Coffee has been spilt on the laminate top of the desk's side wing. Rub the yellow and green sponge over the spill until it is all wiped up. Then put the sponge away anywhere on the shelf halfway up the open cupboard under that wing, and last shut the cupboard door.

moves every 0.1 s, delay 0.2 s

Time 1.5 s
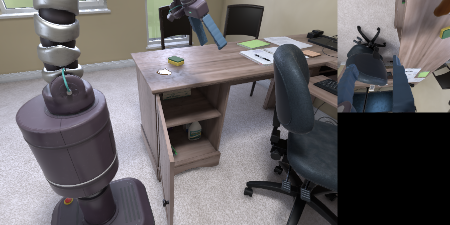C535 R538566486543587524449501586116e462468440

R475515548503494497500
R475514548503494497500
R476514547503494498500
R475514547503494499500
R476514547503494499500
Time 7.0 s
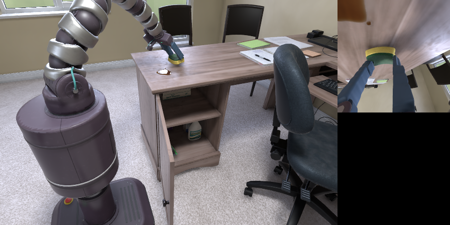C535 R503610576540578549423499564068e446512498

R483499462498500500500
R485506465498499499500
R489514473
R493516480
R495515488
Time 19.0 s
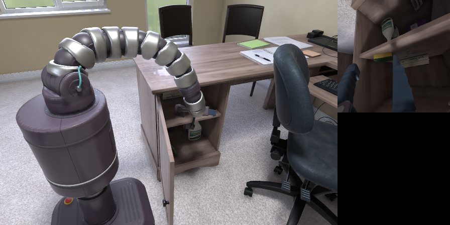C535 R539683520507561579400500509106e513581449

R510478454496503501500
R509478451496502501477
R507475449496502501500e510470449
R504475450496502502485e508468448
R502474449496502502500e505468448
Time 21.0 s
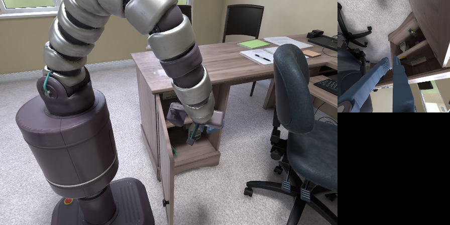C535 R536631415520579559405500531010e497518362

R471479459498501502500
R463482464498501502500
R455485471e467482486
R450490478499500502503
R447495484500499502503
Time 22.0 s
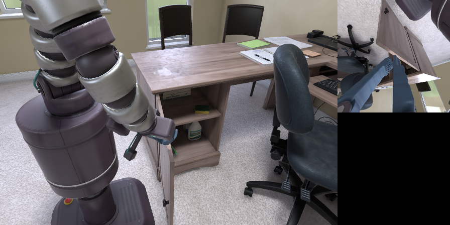C535 R493619384522581554407502536005e458500342

R486533499e504532480
R496535500e507535481
R502532502
R503531502
R503526502
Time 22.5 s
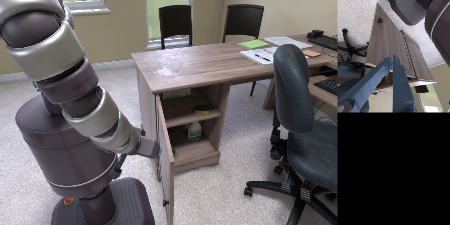C535 R484638383520581555406499534005e453518328

R502520502
R501510500498501500500
hold
hold
hold
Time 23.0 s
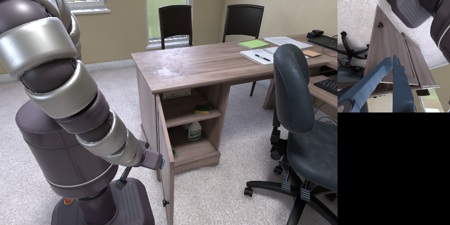C535 R485647383520582554406499535005e455528325

hold
R499499502
R500499503
hold
hold
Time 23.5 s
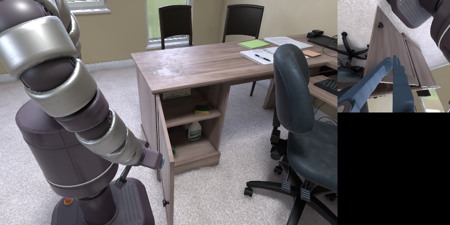C535 R485647383520582554406500535005e455528325

hold
R504498501
R510498502
R513499503
R513499504
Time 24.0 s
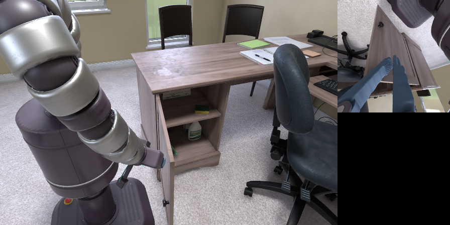C535 R487647384520582554406499535005e456527326

R513498503500501499500
R514498502
R517499503
R522499505501500499500
R530499508
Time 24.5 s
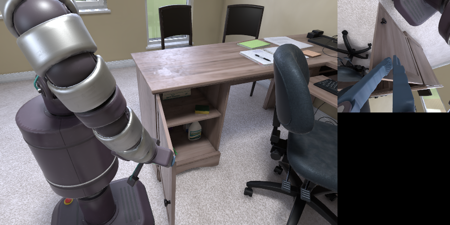C535 R495647385520582554406499535005e462527328

R537499511501500498500
R544498515501500498500
R547498518501500498500
R548499522501500497500
R548498524501501497500
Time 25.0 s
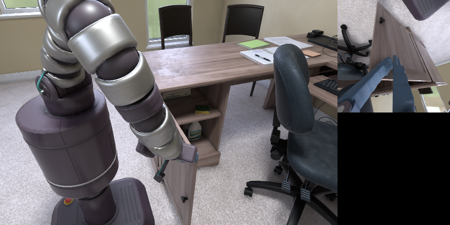C535 R517647393518580557405498533005e483529338

R545498528502501497500
R543499529502501497500
R543499532
R541497534502501497500
R538497537
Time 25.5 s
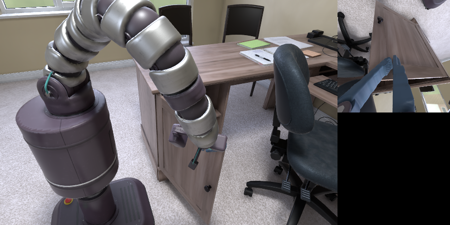C535 R540647406518579559405498531005e498532351

R536499538502501497500
R534499542e527506538
R532498543502501497500e525505539
R529497545
R527497545502501497500
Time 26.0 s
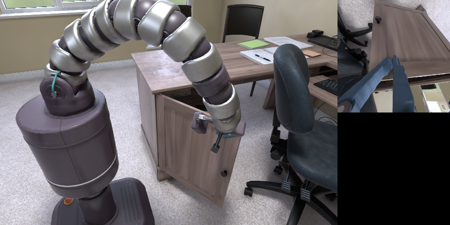C535 R561647430518576562404498530005e517536376

R524498547502501497500
R521498549502501497500
R519497551502500497500
R515497551502500498500
R511498553502500498500
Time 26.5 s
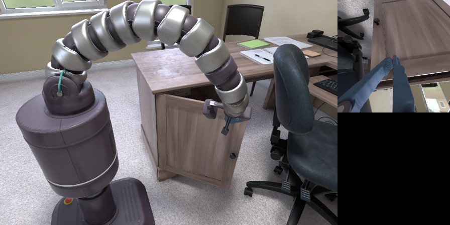C535 R573646454518574565404499528005e524539394

R509497554
R505497552502501498500
R502497549503500498500
R499498546
R498498541502500498500
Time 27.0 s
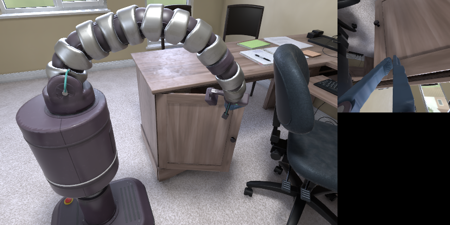C535 R578646483518572567404499527005e527544416

R497498537
R496498533502501498500
R494498530
R494498527501500499500
R494497523
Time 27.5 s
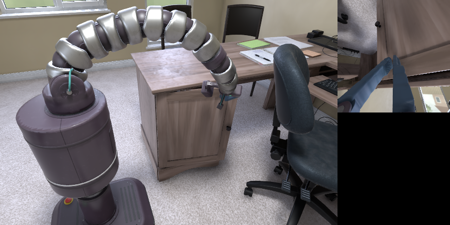C535 R576646504519569570404500526005e525547433

R494497520501499499500
R495497516
R495498512501500500500
R497498506
hold
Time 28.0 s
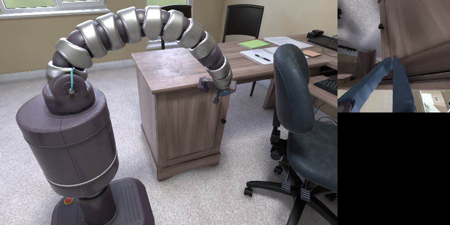C535 R573646515518568571403500525005e523548442

R500498500
hold
R499498500
hold
R499498499
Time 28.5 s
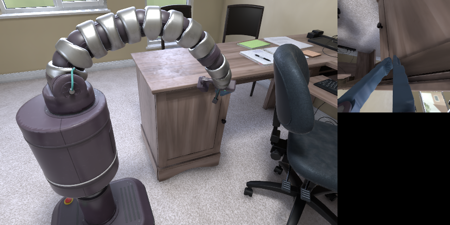C535 R573646516519568571403500526005e523548443

hold
R499498499
hold
hold
R497496492500500500503
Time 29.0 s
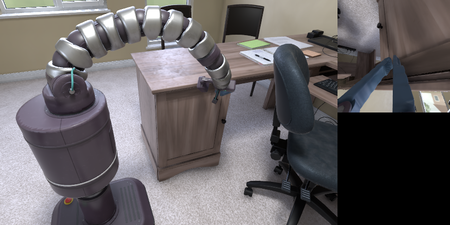C535 R573646516519568571403500526005e523548442

R493493482499500500516
R489488471498500500500
R485484462496500501540
R485474458494499503536
R484468459492498504540
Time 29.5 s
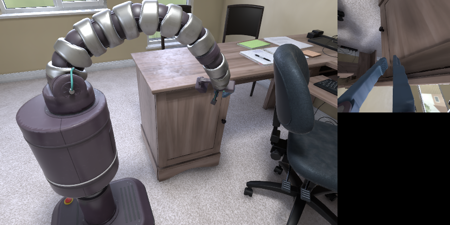C535 R569641504520570569404502527031e521540432

R487464463491499503540
R488467468491499504540
R492473475492499504528e492465504
R494482483494498503500e494477507
R495492491e498491504
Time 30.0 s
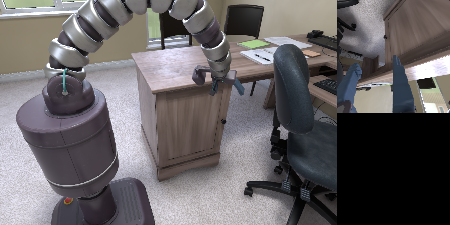C535 R563624486518579559404501527116e515516424

Re502499503
R499499499500500501500
hold
hold
hold
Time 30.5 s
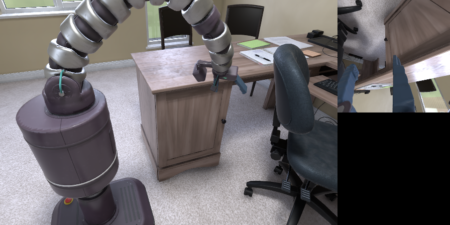C535 R562623484516581557403500526116e514514425

hold
hold
hold
hold
R499498500
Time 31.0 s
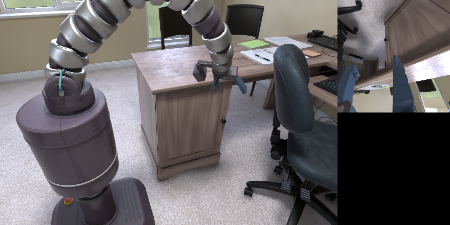C535 R562623484515581557403500526116e514514425

hold
hold
hold
hold
hold
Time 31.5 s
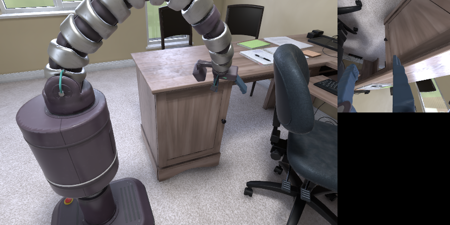C535 R562623484515581557403500526116e514513425

hold
hold
hold
hold
hold
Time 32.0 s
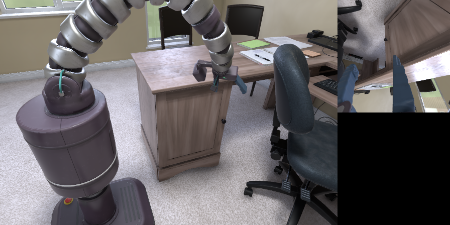C535 R562623484515581557403500526116e514513425

done
